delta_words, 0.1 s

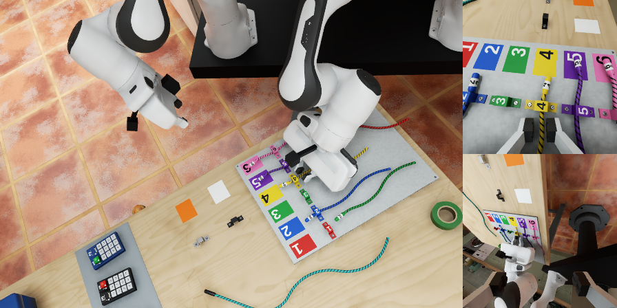R -289 774 531, 51 84 -18, -32 38 87, 80. L -16 949 425, -56 73 -38, -56 0 83, 15. Camera 1793, -18 87 46, 98 21 0

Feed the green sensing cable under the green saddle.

L right 1 up 6 tipaway 0
